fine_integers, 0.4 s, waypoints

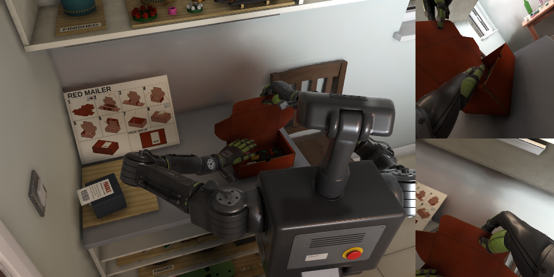R 580 -2 1045, 47 42 -78, 81 15 57, 0, tips 16 42 123, 23 56 125, 8 54 125, -10 43 56, -22 42 51. L 500 98 796, 29 -37 -88, -55 69 -47, 29, tips 56 -104 74, 27 -143 97, 4 -153 102, -17 -145 97, -40 -124 84. Base. Camera -445 299 1794, 75 -6 -66, -11 -99 -3
58036,-183,104543,17074,22793,9923,0,1626,4245,12337,2317,5630,12532,839,5398,12521,-1010,4337,5553,-2207,4231,5065,49965,9795,79553,-9618,27427,-6836,2925,5564,-10397,7434,2653,-14320,9702,427,-15323,10210,-1727,-14464,9705,-3963,-12412,8402,0,0,0

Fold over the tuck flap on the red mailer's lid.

56626,-368,103923,14703,20852,12202,0,1828,6444,11337,2133,4470,12074,553,4172,11847,-1043,4281,5564,-2150,4181,5104,49502,9768,78041,-9478,27327,-6889,3000,5666,-10324,7489,2647,-14324,9697,434,-15322,10213,-1720,-14468,9699,-3972,-12371,8494,-3,-9,2
